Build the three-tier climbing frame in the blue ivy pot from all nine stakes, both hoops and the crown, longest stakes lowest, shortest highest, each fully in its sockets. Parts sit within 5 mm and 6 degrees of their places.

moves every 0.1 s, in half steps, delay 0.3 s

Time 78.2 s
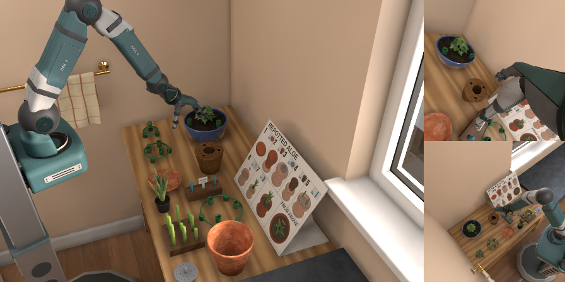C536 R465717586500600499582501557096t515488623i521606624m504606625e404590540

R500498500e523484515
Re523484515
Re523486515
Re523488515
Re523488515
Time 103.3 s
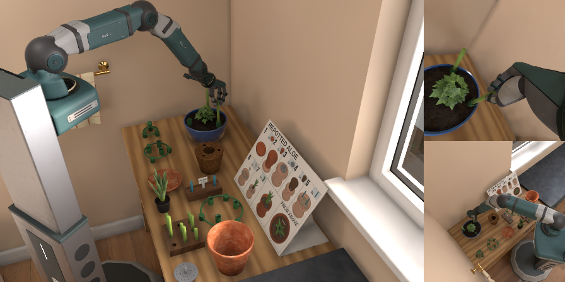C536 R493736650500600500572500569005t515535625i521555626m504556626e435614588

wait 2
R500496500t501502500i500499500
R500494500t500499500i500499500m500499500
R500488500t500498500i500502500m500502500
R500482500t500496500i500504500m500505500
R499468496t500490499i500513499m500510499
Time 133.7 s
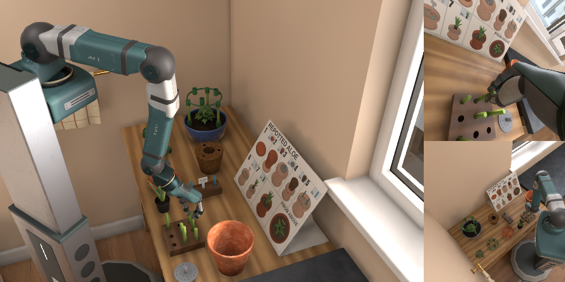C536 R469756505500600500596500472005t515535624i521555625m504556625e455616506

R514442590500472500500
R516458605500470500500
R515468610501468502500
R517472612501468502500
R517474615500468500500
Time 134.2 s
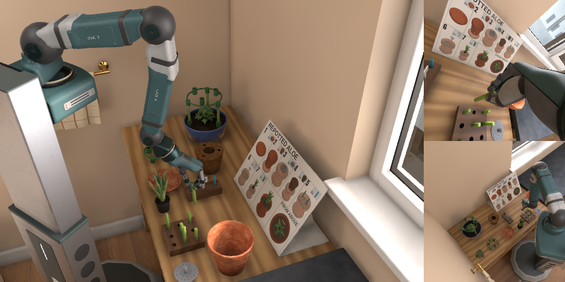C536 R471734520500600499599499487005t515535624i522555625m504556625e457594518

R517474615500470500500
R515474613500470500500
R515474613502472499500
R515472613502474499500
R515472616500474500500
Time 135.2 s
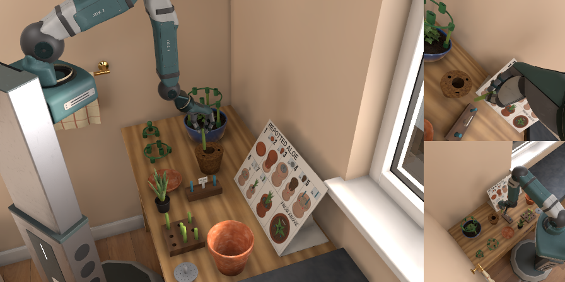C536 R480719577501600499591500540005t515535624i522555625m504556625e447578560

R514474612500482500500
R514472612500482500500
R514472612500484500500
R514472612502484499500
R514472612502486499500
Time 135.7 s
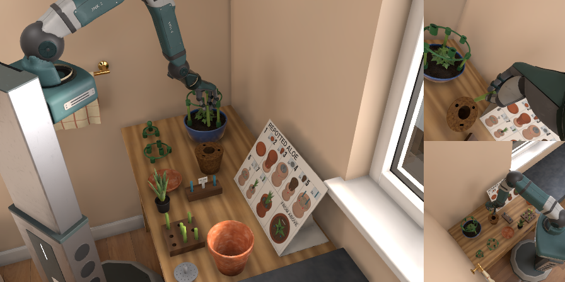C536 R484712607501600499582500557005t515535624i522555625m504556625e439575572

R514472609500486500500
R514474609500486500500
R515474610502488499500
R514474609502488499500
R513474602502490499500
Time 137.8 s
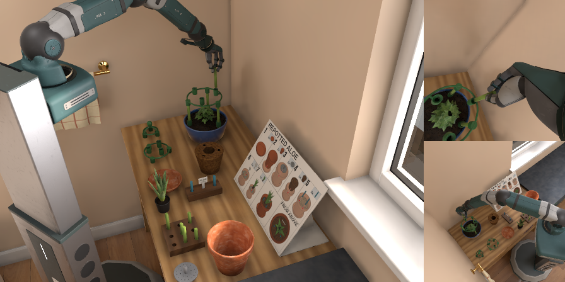C536 R491704667501600496563502577005t515535624i522555625m504556625e430596592

R500532500
R500522500
hold
hold
hold
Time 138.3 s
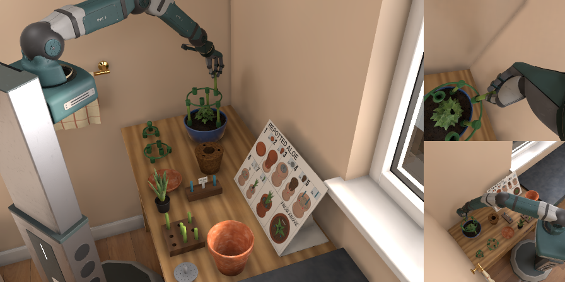C536 R491711667500600495563503577005t515535624i522555625m504556625e430602593

hold
R500498500t500501500i500499500m500499500
R500494500t500499500i500500501m500499500
R500488500t500498500i500502500m500502500
R500480500t500496500i500504500m500505500
R499462496t500491500i500511499m500510500
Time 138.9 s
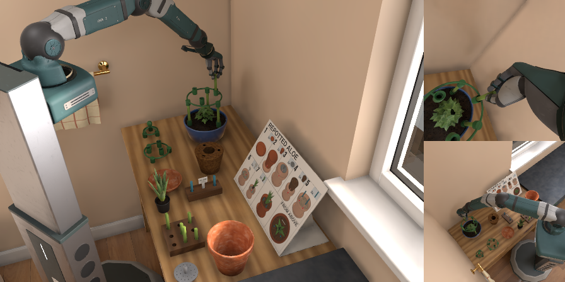C536 R491712667500600496563503577006t515535625i522555625m504556626e430603593

R498448488t500494500m500510500
R493460458500504500500i500507500m500506500
R487486427500508500500
R483510404500510500500
R483526396500512500500
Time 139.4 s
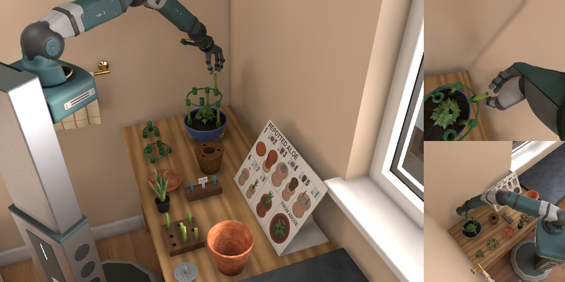C536 R491703665501600496564503577023t515527625i522565625m504565626e430595592

R481534395498512501500
R483536394498512501500
R483534394500514500500
R483534391500514500500
R484534392498514501500
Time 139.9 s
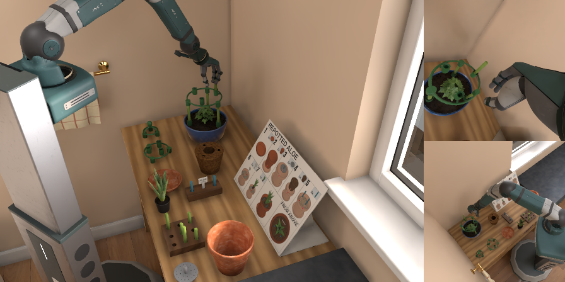C536 R487707640500600497571502571024t515527625i522567625m504566626e432582585

R484534392498516501500
R483534394500516500500
R483534394500518500500
R484534392500518500500
R484534392500520500500
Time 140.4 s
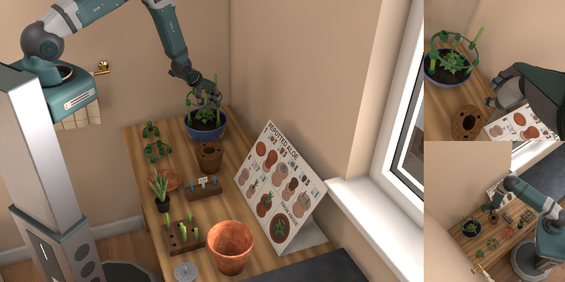C536 R482717611500600497580502560024t515527625i522567625m504566626e438579577

R483534391500520500500
R483534391500522500500
R483534391500524500500
R483534391500524500500
R483534391500526500500
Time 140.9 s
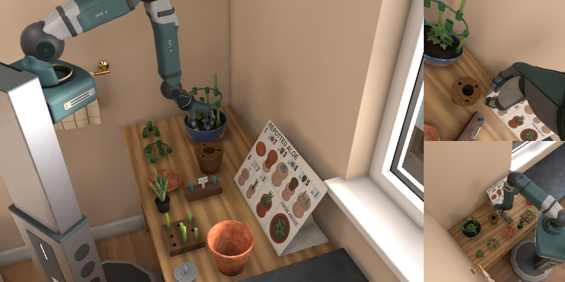C536 R477725583499600498589501545024t515527625i522567625m504566626e446584566

R483532391500526500500
R483532391500528500500
R482534389500530500500
R482534389500530500500
R483532391499530498500
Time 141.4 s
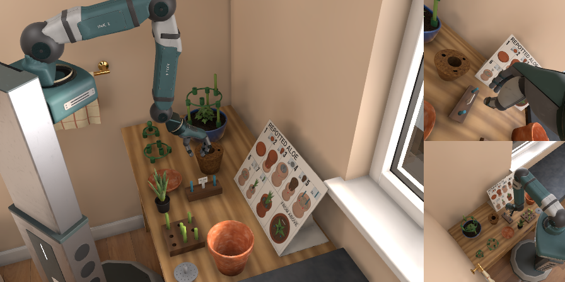C536 R473734555499600499597501523024t515527625i522567625m504566626e455592550

R483532388499532498500
R482534389500532500500
R480534391500532500500
R482534389499534498500
R482532389499534498500
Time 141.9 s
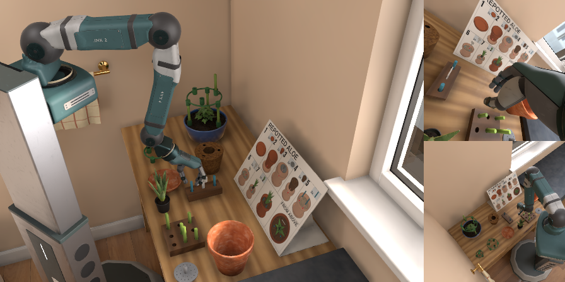C536 R468743527499600500600501494024t515527625i522567625m504566626e459603526

R480530393500532500500
R483526412498526501500
R488520434497518500500
R492510462497510500500
R497502484
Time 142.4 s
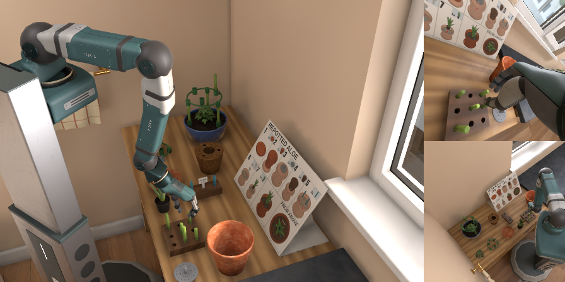C536 R464752500500600501593501464024t515527625i522567625m504566626e454612501

hold
R499500498500500500500
hold
R500500500
hold
hold
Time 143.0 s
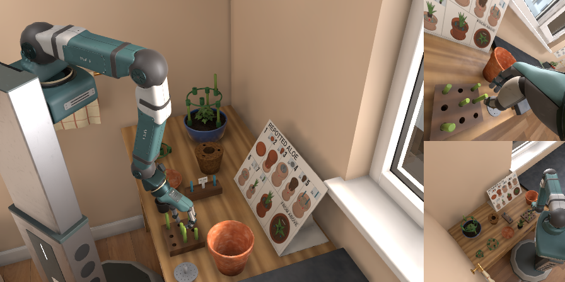C536 R463754493500600500591500459024t515527625i522567625m504566626e451615494

R501516502t500506500i499495500m500494500
R501532502
R501540502t500506500i500495500m500494500
R503534500t500505500i500495500m500494500
R501520502t500505500i500495500m500494500
Rt500505500i500495500m500494500
R500500500i500494500m500494500
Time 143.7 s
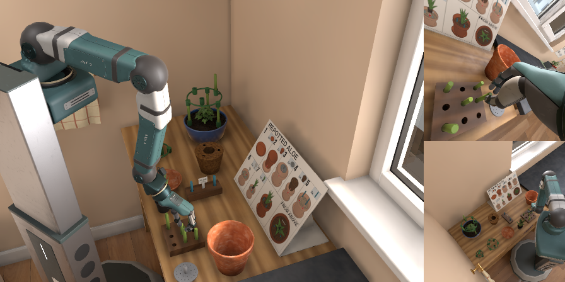C536 R463760493500600500591500459014t515532625i521562625m504561626e451620494

Rt500500499i500494500m500499499
Rt500503499i500498499m500497498
R500496500t500506499i500499499
R500470500
R500440503500498500500
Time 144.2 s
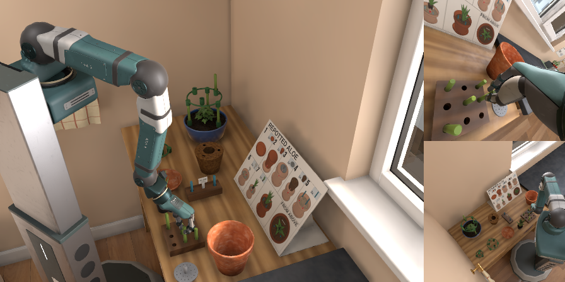C536 R463762493500600500591500459005t515535625i521555626m504555627e451623495

R500414513500496500500
R501402526500492500500
R502408548500486500500
R503422574500478500500
R504442597500472500500
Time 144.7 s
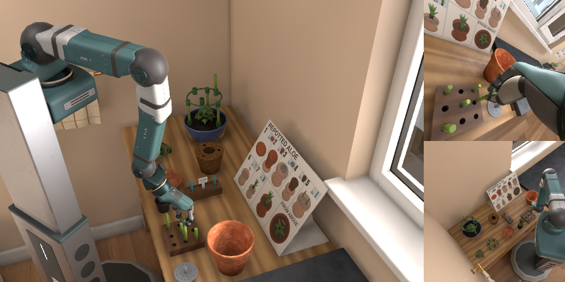C536 R463751494500600500592500460004t515537625i521556626m503555626e452612495

R503460608500468500500
R505472614500466500500
R507476615501464502500
R505476617501464502500
R504476618500464500500
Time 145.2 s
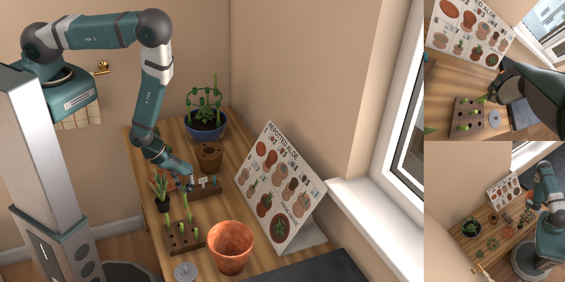C536 R464732514500600499598499480004t515537625i521556626m503555626e456594512

R504476618502464499500
R504476618500464500500
R505476620501466502500
R503476621503468500500
R502476619502468499500
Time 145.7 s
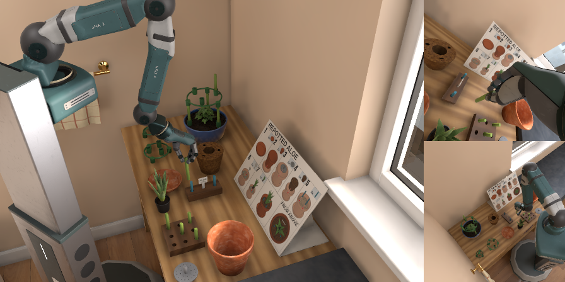C536 R465725543500600499599500513004t515537625i521556626m503555626e455586538

R502474616500468500500
R504474618500472500500
R502476616503474500500
R502476616502474499500
R501474618500474500500
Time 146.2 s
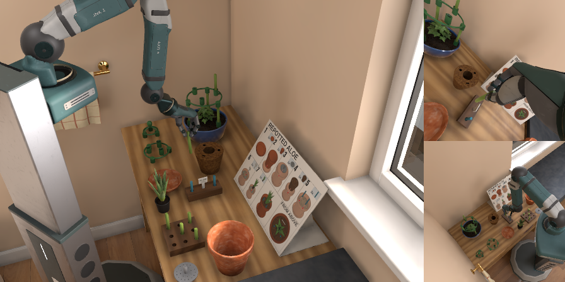C536 R466719573501600499591500542004t515537625i521556626m503555626e446578561

R501474618500478500500
R501474615500480500500
R502474614502480499500
R501476615502482499500
R501476615500482500500
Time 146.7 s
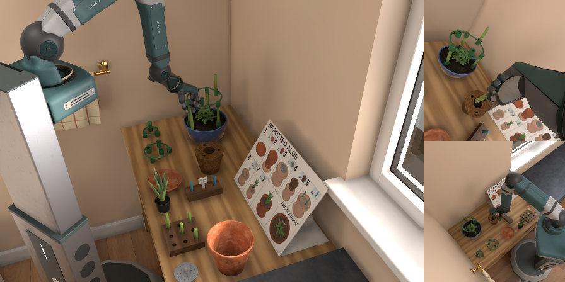C536 R466712603501600499579500562004t515537625i521556626m503555626e435572575

R500474613500484500500
R501474612502486499500
R501474612502486499500
R502476614500486500500
R501476612500488500500
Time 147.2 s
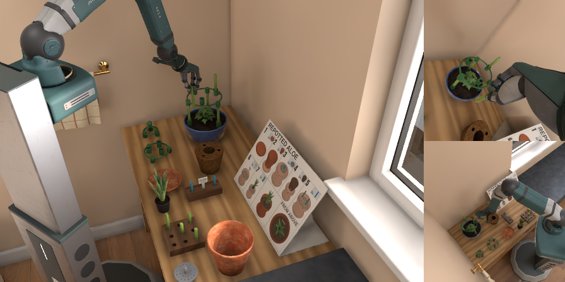C536 R467706633501600499567500574004t515537625i521556626m503555626e426572585

R502478604502490499500
R500484589502490499500
R500508558
R499528530
R499524511
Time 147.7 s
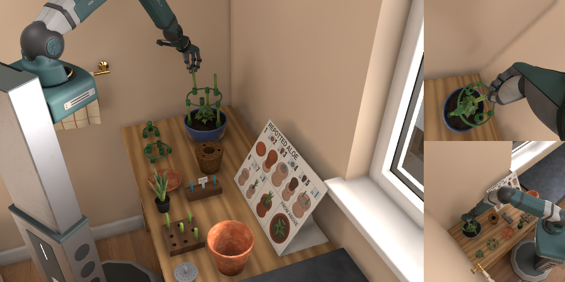C536 R468699663502600499558500582004t515537625i521556626m503555626e421578593

R500510503502500499500
hold
hold
R500498500
hold
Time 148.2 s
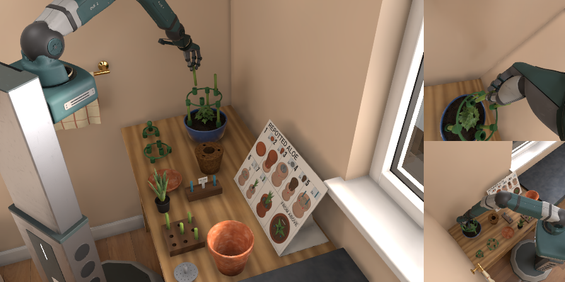C536 R468703671502600499555500583004t515537625i521556626m503555626e420585596

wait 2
R500502500500502503500
R500502500498504504500
R500502500498504504500
R502502499500504506500
R500502497500506506500
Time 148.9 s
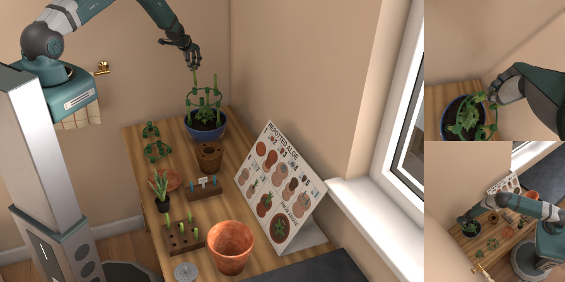C536 R468703671501600500556500583004t515537625i521556626m503555626e420585596

R499504498500506506500
R500508500
R500516500
R500520500
R500522500
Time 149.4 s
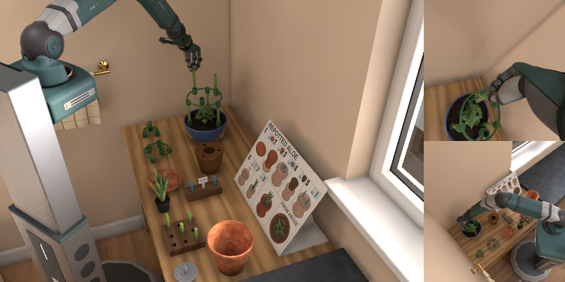C536 R467703671496600499559503580004t515537625i521556626m503555626e420586596

R500526500
R500530497
R500520500
R500508500
hold
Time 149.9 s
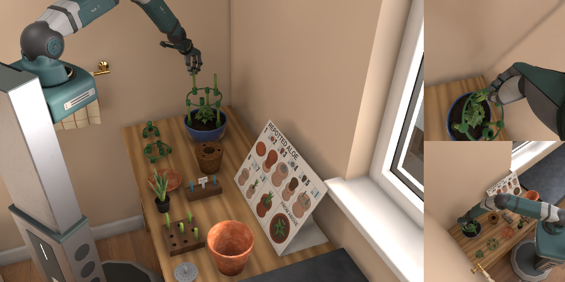C536 R467709671496600498560504580004t515537625i521556626m503555626e421590597

hold
hold
R501498502t500503498m501498499
R500494500t500501500i500499500m500499500
R500488500t500499500i500501500m500501500
